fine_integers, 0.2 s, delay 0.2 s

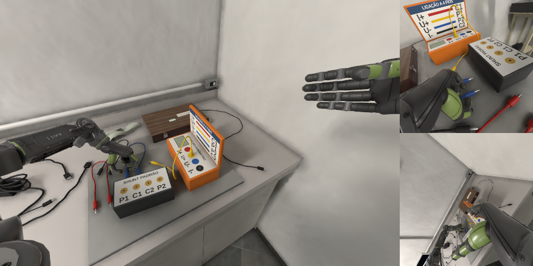R 383 -76 1358, -19 97 -14, 90 11 -42, 96, tips 15 -12 123, 21 106 124, 4 106 125, -13 107 122, -28 104 102. L 376 432 924, -35 -24 -90, -59 81 1, 12, tips 17 -28 106, 17 -66 108, 7 -44 74, -10 -40 66, -21 -39 60. Base. Camera 104 30 1440, 74 26 -63, 33 -94 0
38268,-7598,135833,-13863,-10835,-7008,9600,1494,-1202,12307,2111,10564,12424,394,10632,12533,-1255,10667,12163,-2815,10435,10223,37620,43226,92389,8480,-25756,1734,1162,1728,-2826,10627,1733,-6606,10785,654,-4371,7405,-962,-4035,6565,-2143,-3879,5957,0,0,0

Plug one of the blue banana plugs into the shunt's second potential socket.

38268,-7604,135832,-13853,-10836,-7021,9600,1492,-1200,12307,2112,10562,12425,393,10631,12533,-1256,10666,12164,-2816,10434,10224,37085,42969,91784,8598,-25708,1763,1177,1729,-2777,10611,1723,-6584,10783,653,-4378,7423,-969,-3964,6492,-2091,-3865,5948,-3,3,-1
